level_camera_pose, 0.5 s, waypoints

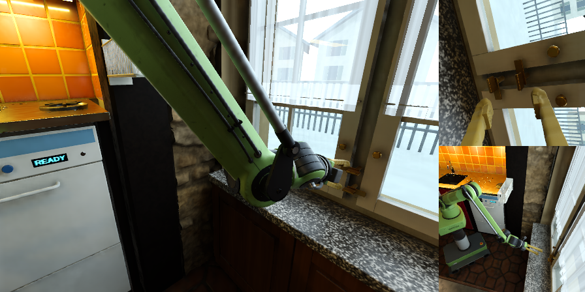R 347 273 520, 73 38 57, 31 -92 23, 52. Camera 1094, 0 33 94, 100 1 0
R587568380573538557531408523052

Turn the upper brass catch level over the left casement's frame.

R587568380572539557531408524052
